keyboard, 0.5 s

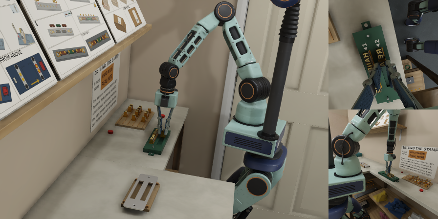R 72 783 1860, 0 100 1, 98 0 -19, 15. Base. Camera 1665, 3 35 94, 100 -10 0

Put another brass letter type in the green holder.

> d1 f7 x4
